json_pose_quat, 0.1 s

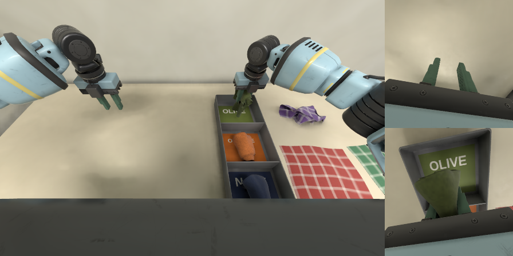R 624 -216 932, 6 1 -100, 6 -100 0, 25. L 531 287 984, 1 0 -100, 1 -100 0, 36. Base. Head 0 54. Camera 165 0 1349, 59 0 -81, 0 -100 0
{"right": {"position": [0.624, -0.216, 0.932], "rotation": [0.002, -0.999, -0.029, -0.031], "gripper": 0.025}, "left": {"position": [0.531, 0.287, 0.984], "rotation": [0.002, -1.000, -0.004, -0.004], "gripper": 0.036}, "base": [0.000, 0.000, 0.000], "head": [0.001, 0.940]}

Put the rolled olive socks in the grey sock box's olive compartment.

{"right": {"gripper": 0.024}}
